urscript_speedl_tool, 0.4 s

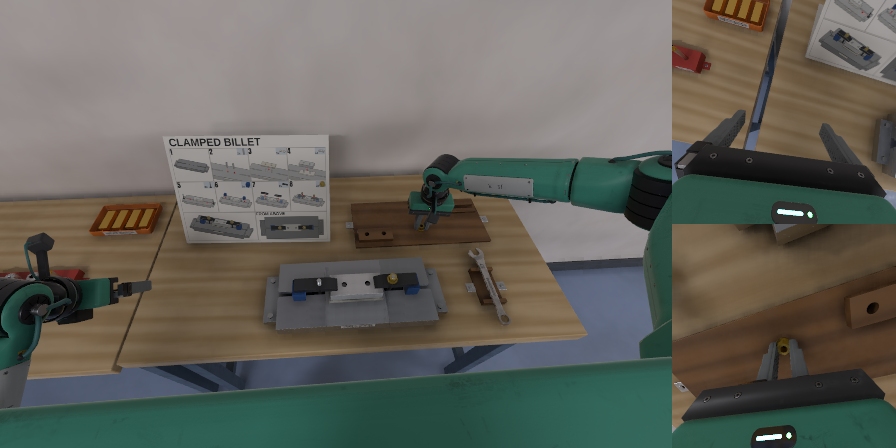R 256 669 516, 0 100 1, -100 0 8, 16. L -453 540 250, -7 86 51, 99 0 13, 110. Base. Head -4 52. Camera 1543, 0 79 61, 100 0 0

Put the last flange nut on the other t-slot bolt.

speedl(in_tool([0.081, 0.092, -0.111, 0.00, 0.00, -0.21]), a=5) # right
rq_move(254) # right
speedl(in_tool([0.000, 0.000, 0.000, 0.00, 0.00, 0.00]), a=5) # left
rq_move(0) # left
set_base([0.000, 0.000, 0.000])
set_head([0.00, 0.00])
